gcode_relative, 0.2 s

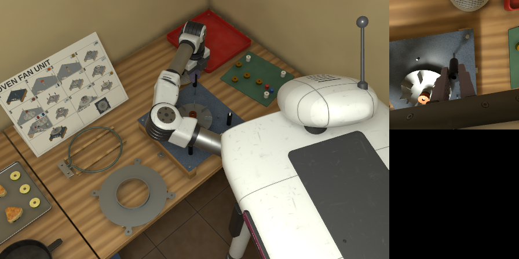R 726 92 166, 0 -1 -100, 46 -89 1, 16. Base. Camera -236 426 1311, 53 -18 -83, -32 -95 0

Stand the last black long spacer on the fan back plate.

G91 G1 X-0.2 Y-0.5 Z-10.8 A0.0 B0.0 C0.0 S0.0
